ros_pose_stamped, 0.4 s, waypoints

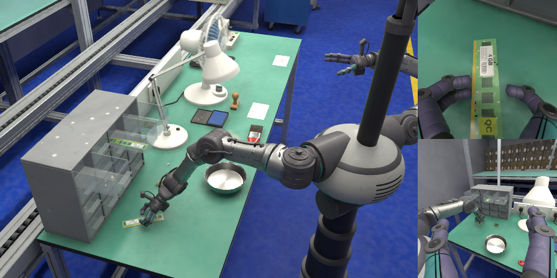R 229 -87 466, 33 94 -7, 94 -33 3, 83, tips 0 -50 96, 8 49 97, -8 49 97. L 331 520 5, 8 70 -71, 95 -28 -16, 33, tips 0 24 84, 8 -21 85, -8 -21 85. Camera -590 748 1022, 71 -37 -60, -46 -89 0
right_pose: {position: {x: 0.2292, y: -0.0868, z: 0.4659}, orientation: {x: -0.591, y: -0.431, z: -0.561, w: 0.387}}
right_gripper: {position: 0.0832}
right_thumb: {thumb_x: 0.0000, thumb_y: -0.0498, thumb_z: 0.0961}
right_index: {index_x: 0.0076, index_y: 0.0490, index_z: 0.0969}
right_middle: {middle_x: -0.0076, middle_y: 0.0490, middle_z: 0.0969}
left_pose: {position: {x: 0.3313, y: 0.5199, z: 0.0046}, orientation: {x: -0.757, y: -0.529, z: -0.255, w: 0.286}}
left_gripper: {position: 0.0335}
left_thumb: {thumb_x: 0.0000, thumb_y: 0.0240, thumb_z: 0.0835}
left_index: {index_x: 0.0076, index_y: -0.0208, index_z: 0.0846}
left_middle: {middle_x: -0.0076, middle_y: -0.0208, middle_z: 0.0846}

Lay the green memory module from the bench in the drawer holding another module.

right_pose: {position: {x: 0.2291, y: -0.0860, z: 0.4660}, orientation: {x: -0.591, y: -0.431, z: -0.561, w: 0.387}}
left_pose: {position: {x: 0.3293, y: 0.5200, z: 0.0022}, orientation: {x: -0.759, y: -0.527, z: -0.252, w: 0.288}}
left_gripper: {position: 0.0220}
left_thumb: {thumb_x: 0.0000, thumb_y: 0.0192, thumb_z: 0.0836}
left_index: {index_x: 0.0076, index_y: -0.0130, index_z: 0.0846}
left_middle: {middle_x: -0.0076, middle_y: -0.0131, middle_z: 0.0846}
